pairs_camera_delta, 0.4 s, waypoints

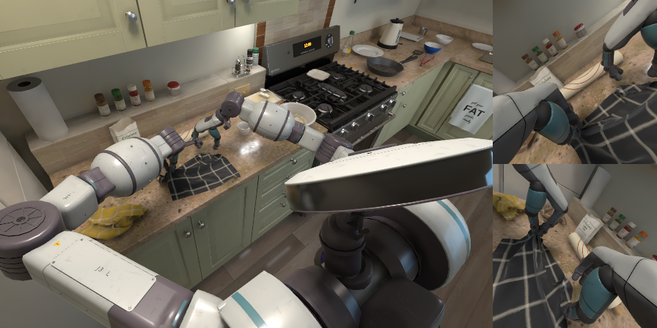R -180 -87 1192, -4 70 71, -98 -16 10, 52, tips 21 22 153, 30 94 155, 6 94 154. L -313 10 1078, -5 71 70, 59 59 -55, 0, tips 19 -48 154, 30 -59 154, 5 -60 153. Base. Camera 1796, 4 -71 -71

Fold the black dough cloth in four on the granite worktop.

R: position x=-29 y=+8 z=+1 rotation rx=+0.4 ry=-11.2 rz=-11.1 grip=+1 thumb thumb_x=+0 thumb_y=+0 thumb_z=+0 index index_x=+0 index_y=+0 index_z=+0 middle middle_x=+0 middle_y=+0 middle_z=+0 | L: position x=+0 y=+0 z=+0 thumb thumb_x=+6 thumb_y=-37 thumb_z=-18 index index_x=-3 index_y=+22 index_z=-11 middle middle_x=+2 middle_y=+9 middle_z=-5 | base forward=+0 left=+0 turn_left=+0.0
